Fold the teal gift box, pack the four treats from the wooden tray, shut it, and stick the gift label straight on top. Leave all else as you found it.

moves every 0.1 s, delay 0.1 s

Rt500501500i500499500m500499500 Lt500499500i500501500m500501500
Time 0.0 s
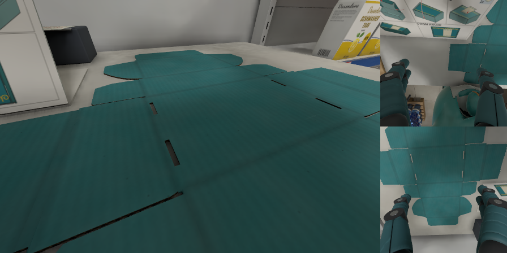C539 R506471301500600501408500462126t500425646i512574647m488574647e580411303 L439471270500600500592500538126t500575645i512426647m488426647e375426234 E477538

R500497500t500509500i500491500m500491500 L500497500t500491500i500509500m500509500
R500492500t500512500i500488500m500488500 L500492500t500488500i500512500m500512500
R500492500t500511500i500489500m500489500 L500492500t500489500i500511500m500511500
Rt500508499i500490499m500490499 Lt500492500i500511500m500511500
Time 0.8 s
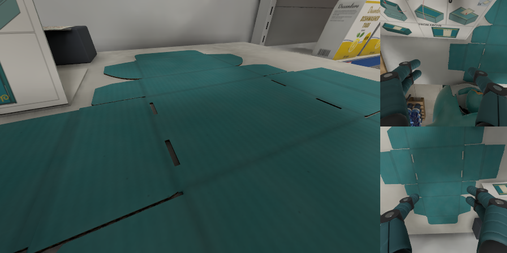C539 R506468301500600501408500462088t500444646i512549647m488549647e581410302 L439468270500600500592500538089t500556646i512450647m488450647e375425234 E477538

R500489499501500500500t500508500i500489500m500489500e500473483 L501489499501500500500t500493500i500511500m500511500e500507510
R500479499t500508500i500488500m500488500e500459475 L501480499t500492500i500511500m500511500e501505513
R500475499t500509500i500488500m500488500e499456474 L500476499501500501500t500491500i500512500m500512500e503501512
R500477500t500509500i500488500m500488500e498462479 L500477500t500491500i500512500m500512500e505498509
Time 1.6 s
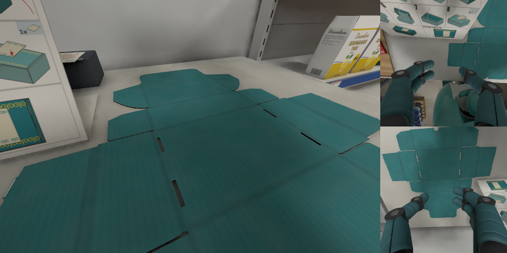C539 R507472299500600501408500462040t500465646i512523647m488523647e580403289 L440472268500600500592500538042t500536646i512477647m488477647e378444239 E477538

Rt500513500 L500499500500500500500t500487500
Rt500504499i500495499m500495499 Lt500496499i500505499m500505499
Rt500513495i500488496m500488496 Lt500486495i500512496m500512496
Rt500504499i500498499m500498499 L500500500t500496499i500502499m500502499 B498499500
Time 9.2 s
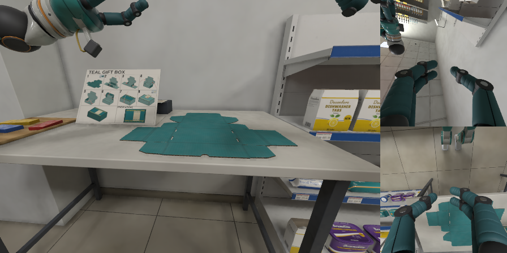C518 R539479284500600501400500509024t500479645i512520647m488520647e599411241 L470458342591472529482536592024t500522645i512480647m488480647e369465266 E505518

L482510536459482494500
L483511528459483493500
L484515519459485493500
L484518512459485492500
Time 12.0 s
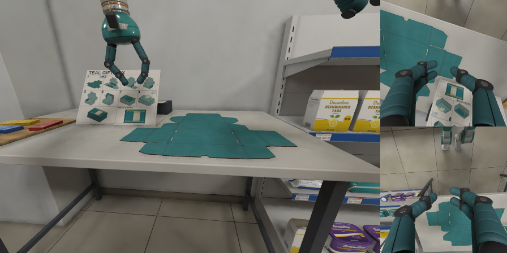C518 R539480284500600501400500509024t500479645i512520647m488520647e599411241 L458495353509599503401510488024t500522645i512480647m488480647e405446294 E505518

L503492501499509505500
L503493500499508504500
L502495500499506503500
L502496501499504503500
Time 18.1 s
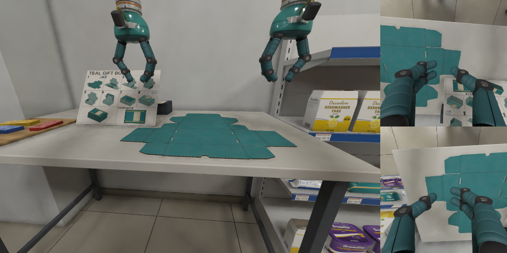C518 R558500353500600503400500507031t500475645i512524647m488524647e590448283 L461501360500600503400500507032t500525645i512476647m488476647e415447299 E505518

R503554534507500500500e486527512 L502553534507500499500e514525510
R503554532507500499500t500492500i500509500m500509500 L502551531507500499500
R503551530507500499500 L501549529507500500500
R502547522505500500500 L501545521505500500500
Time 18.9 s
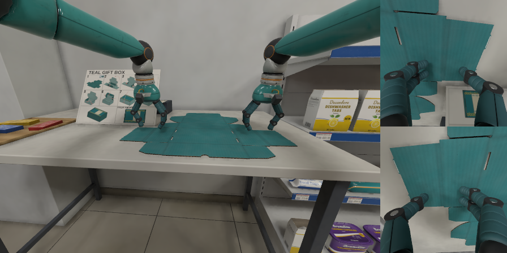C518 R560538370501599515400500506059t500461646i512538647m488538647e579470290 L462538377501599515400500507059t500539645i512463647m488463647e427469303 E505518

R499513500 L500513500
R499506500
R500506500 L500505500
L500505500i500498501
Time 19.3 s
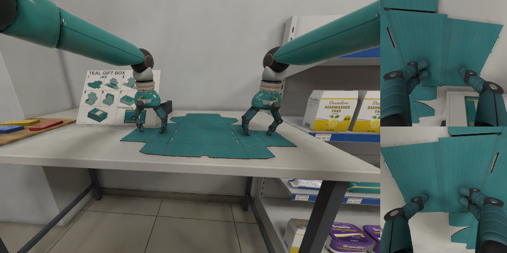C518 R560541370500599515400499507059t500461645i512537646m488538647e578472290 L462540377502599515400501507058t500539645i512463646m488463647e427470303 E505518

hold
R500505499i500502501 L499505499
R499504492 L499505493i500497501
R499504483t500499500e523491493 L499505484e480492497
R498503472e532487488 L497504472i500497502
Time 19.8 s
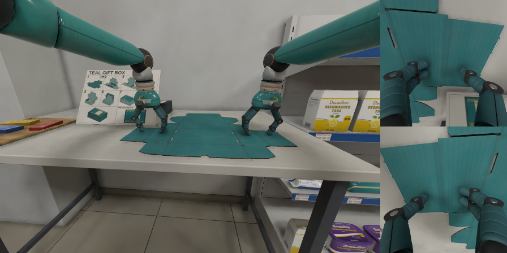C518 R559541368500599516400499507059t500461645i512537646m488538647e583469288 L462540376502599516400501506059t500539645i512463646m488463647e422468302 E505518

R497503464i500502501e535488485 L496504464i500497502
R497503461e533489484 L496505461
R497503461i500501501e529490484 L496505461499501501500
R497503461e524491485 L496505461
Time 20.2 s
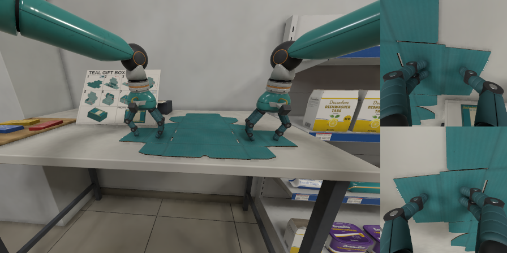C518 R558541354500599516400499507061t500460645i512539646m488538647e597464282 L461540361502599516400501506060t500539645i512461647m488463647e408463298 E505518

R497503461i500500501e522492485 L496505461
R497503461e519493486 L496505461i500500501
R498503463e516494487 L496505463
R498503470498501499500e512495490 L496505471i500501501
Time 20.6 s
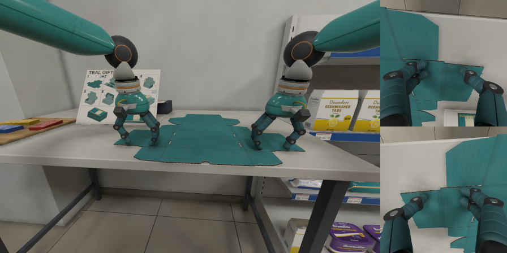C518 R557541338500599516400499507060t500460645i512539647m488538647e606461275 L459540346502599516400501507060t500539645i512461647m488463647e399460294 E505518

R499504479e507497494 L497505479
R500504488i500499500 L498505488i500501500
L498505495
hold
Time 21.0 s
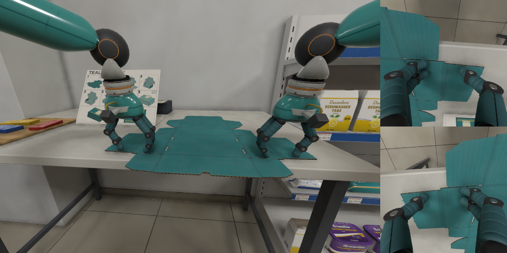C518 R556541331500599516400499508060t500460645i512539647m488538647e608460273 L459540339502599516400501507060t500539645i512461647m488463647e397459292 E505518

hold
R500493504499499503500 L499494503498501498500
R500483511498499509500t500501500 L501485510497501492500
R499481522498499516500 L505482521495501485500
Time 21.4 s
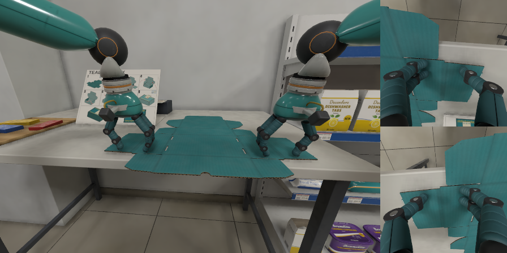C518 R556537333494599514401493507060t500460645i512538647m488538647e609459272 L459537341508599513401507507060t500539645i512462647m488463647e395458291 E505518

R497487530497498522500 L506488528493502479500
R497490534496498525500 L507491533493502476500
R497490534496498525500 L508491533493502475500
R498491533497498524500 L508491531493502476500
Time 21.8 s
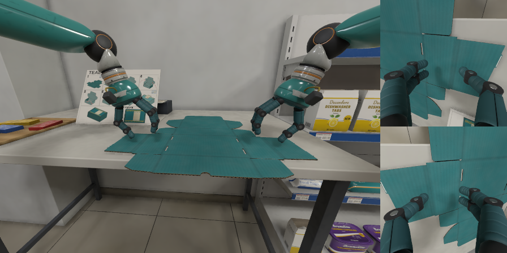C518 R553532347459591507409459506059t500461645i512538647m488538647e607467274 L464531354542591502409542507059t500539645i512462647m488463647e396466292 E505518

R498492531498498523500 L507493529494502478500
R499495520499499516500 L505496519496501485500
R500499508500500507500 L501499508498500493500
hold
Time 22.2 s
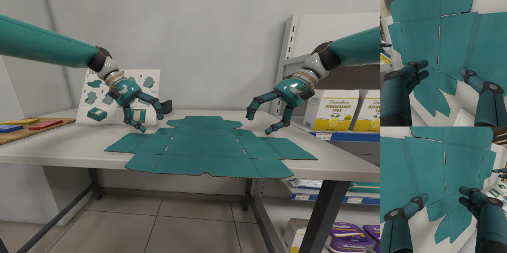C518 R552529355438579504422438506059t500461645i512538647m488538647e600475279 L466529362562579495422562505059t500539645i512462647m488463647e403474295 E505518

L500500499
hold
hold
hold
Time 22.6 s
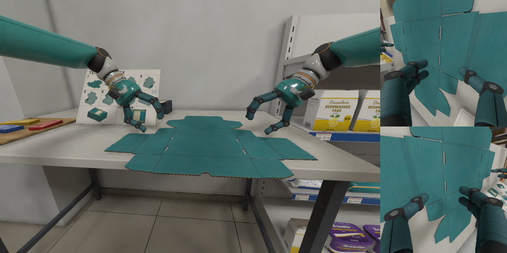C518 R552529355438579504422438506059t500461645i512538647m488538647e600475279 L466529362562579495422562505059t500539645i512462647m488463647e402474295 E505518

R500501501 L500501501
hold
R500501500 L500501500
hold
hold
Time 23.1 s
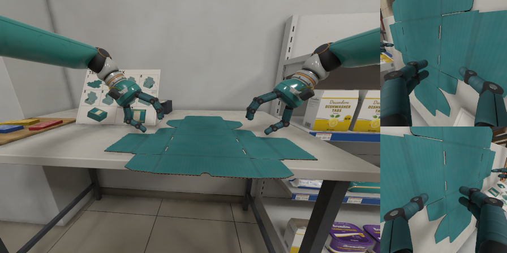C518 R552529355439579504421438506059t500461645i512538647m488538647e600475279 L466529362562579495421562505059t500539645i512462647m488463647e403474295 E505518

R511504510501501488500 L490504512504499512500
R523508521503502476500e480481514 L481506524507498524500e521480511
R527509525504502471500 L479505530508498528500e530478512
R528510525504502470500 L478507529509498529500
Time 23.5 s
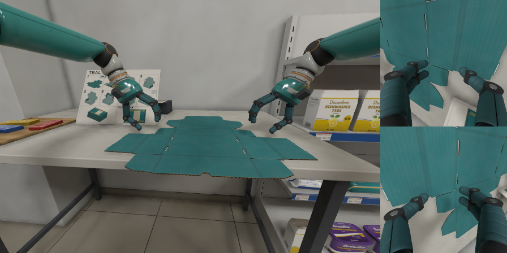C518 R561532363463593509407462506059t500461645i512538647m488538647e593469284 L459531371538593503408537508060t500539645i512462647m488462647e410468299 E505518

R526511524504502471500 L479508528509498528500
R523512521504502474500 L481510525508498525500
R516516513503502482500 L487515516505499517500
R508520505502501491500 L494519507503499509500
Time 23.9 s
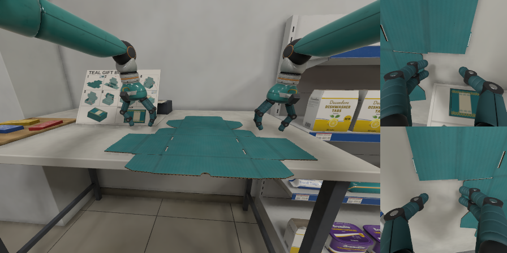C518 R571538371498599514400497507059t500461645i512538647m488538647e581469289 L451536381504599514400503508060t500539645i512462647m488462647e423467302 E505518

R502518501 L498518501
R500512500 L499512499
R500508499 L501506499
R500508499500500499500i500501500
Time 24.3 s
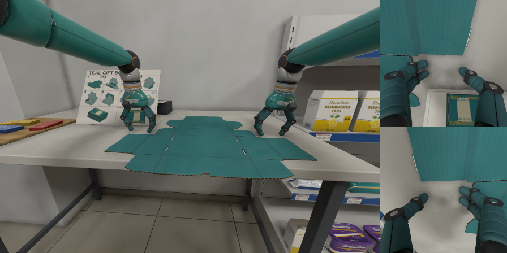C518 R572542372500599516400499507059t500461645i512537646m488538647e580472289 L450541381501599516400500507059t500539645i512462647m488462647e424470303 E505518

hold
Rt500499500 L500504500i500499500
R500507499i500501501 L500504499
R500506494 L500503495
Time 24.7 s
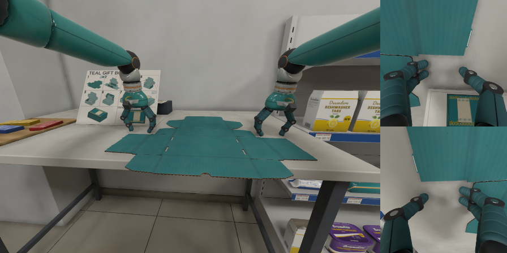C518 R572542372501599516400499508059t500461645i512537645m488538647e580471289 L450541381502599516400501507059t500539645i512463646m488462647e424470303 E505518

R499505487i500502502 L499502488
R498505478 L498502479e473488494
R497505472e532486486 L497502473e469486492
R497505468i500502502 L497502470e470487490
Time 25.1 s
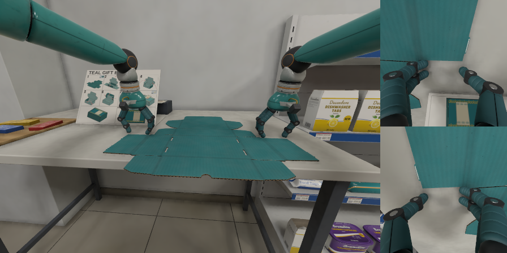C518 R571541364501599516400499508060t500460645i512538646m488538647e592466285 L449541373501599516400500507059t500539645i512462646m488462647e414465300 E505518

R496505468 L497502469i500499501e472489489
R496505468 L497502469e475490489
R497506470 L497503472i500499501e479492490
R498506480 L498503482
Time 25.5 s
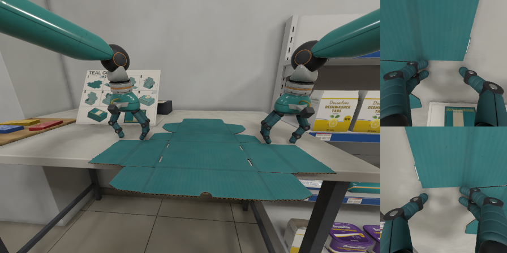C518 R570541352500599517400499508060t500460645i512539647m488538647e602461278 L448541361501599516400500507059t500539645i512462646m488462647e403461296 E505518

Ri500501501
R500505497
Li500498501
R500503499499499500500 L500500500499501500500
